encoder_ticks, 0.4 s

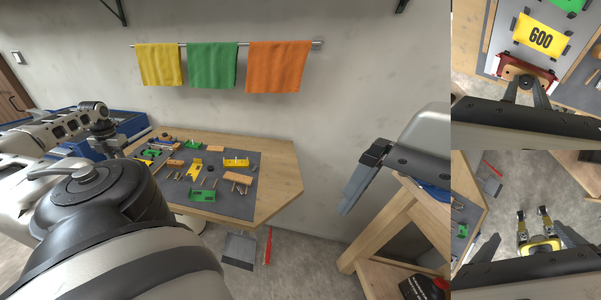R joints 119 10 -78 104 -58 98 -81, 278 29 282, 0 0 -100, 0 -100 0, 110. L joints 95 135 -91 80 86 -92 -3, 8 694 73, 0 0 -100, 78 -63 0, 28. Torso joints 419. Base. Head 56 32. Camera 90 74 434, 47 70 -54, 83 -56 0
3405,2161,1155,3230,1391,3160,1129,110,3129,3579,1009,2959,3030,1006,2009,28,419,0,0,2048,2685,2417

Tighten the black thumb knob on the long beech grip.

3406,2161,1156,3229,1392,3161,1128,110,3114,3577,1011,2958,3041,1011,1417,23,418,0,0,2048,2685,2417
